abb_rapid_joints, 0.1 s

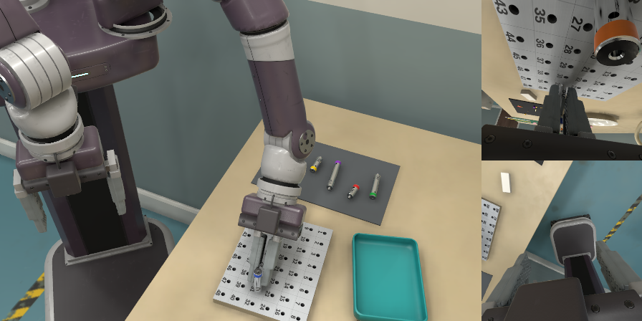R joints -35 24 30 83 0 43 35, 411 54 208, 0 0 -100, 0 -100 0, 94. L joints 32 33 73 56 89 37 -150, 476 291 40, 53 -38 -76, 58 81 0, 11. Torso joints 774. Camera 892 140 722, -69 20 -70, 29 96 -1
T_ROB_R: MoveAbsJ [-34.6,24.2,30.2,82.5,0.0,43.1,34.6], vmax, fine, tool0;
T_ROB_R: g_MoveTo 94.0;
T_ROB_L: MoveAbsJ [31.9,32.5,72.6,56.1,89.1,36.8,-150.4], vmax, fine, tool0;
T_ROB_L: g_MoveTo 11.2;
Set_torso [774.0];

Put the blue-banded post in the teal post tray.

T_ROB_R: MoveAbsJ [-34.7,24.1,30.2,82.6,0.0,43.0,34.6], vmax, fine, tool0;
T_ROB_L: MoveAbsJ [29.6,25.8,80.9,55.9,103.1,33.2,-153.4], vmax, fine, tool0;
T_ROB_L: g_MoveTo 0.0;
